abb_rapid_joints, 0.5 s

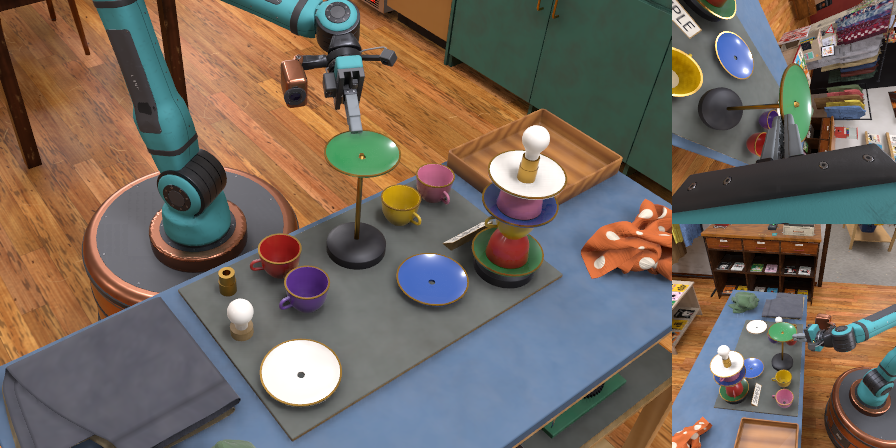R joints -36 -20 120 115 -55 -5, 565 159 244, 84 -31 -44, 41 -18 90, 4. Camera 1503 -449 1022, -63 39 -67, 50 87 3
MoveAbsJ [-35.7,-19.9,119.9,115.1,-55.0,-4.7], vmax, fine, tool0;
g_MoveTo 3.7;

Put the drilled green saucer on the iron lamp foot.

MoveAbsJ [-35.9,-18.7,126.9,108.4,-52.1,5.5], vmax, fine, tool0;
g_MoveTo 0.1;
